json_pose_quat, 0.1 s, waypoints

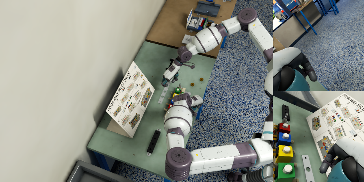R 728 -211 79, 4 6 -100, 56 82 7, 20, tips 24 30 134, 25 87 135, 9 54 93. L 492 -32 134, 0 -1 -100, 38 92 0, 25, tips 25 -27 133, 25 -90 136, 8 -55 93. Base. Camera 334 975 1772, 28 -50 -82, -91 -40 -7
{"right": {"position": [0.728, -0.211, 0.079], "rotation": [0.013, 0.294, 0.955, 0.035], "gripper": 0.020, "thumb": [0.024, 0.030, 0.134], "index": [0.025, 0.087, 0.135], "middle": [0.009, 0.054, 0.093]}, "left": {"position": [0.492, -0.032, 0.134], "rotation": [0.003, 0.195, 0.981, -0.003], "gripper": 0.025, "thumb": [0.025, -0.027, 0.133], "index": [0.025, -0.090, 0.136], "middle": [0.008, -0.055, 0.093]}, "base": [0.000, 0.000, 0.000]}

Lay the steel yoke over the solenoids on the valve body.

{"right": {"position": [0.732, -0.215, 0.073], "rotation": [0.017, 0.372, 0.928, 0.030], "gripper": 0.021, "thumb": [0.024, 0.029, 0.133], "index": [0.025, 0.086, 0.135]}, "left": {"position": [0.491, -0.031, 0.133], "gripper": 0.026, "thumb": [0.025, -0.026, 0.133]}, "base": [-0.001, 0.000, 0.000]}
